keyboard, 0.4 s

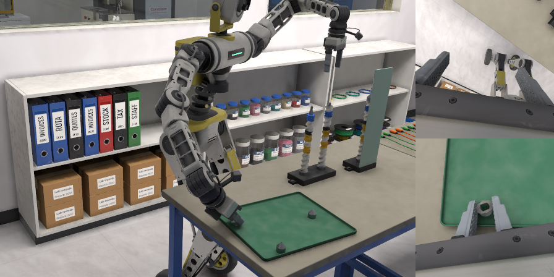R 112 718 1229, 52 74 42, 63 0 -78, 25. L 522 409 1929, 0 100 0, -56 0 -83, 110. Base. Camera 741, 2 36 93, 100 -4 0

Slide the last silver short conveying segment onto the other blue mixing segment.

R> d13 r43 w14 x25
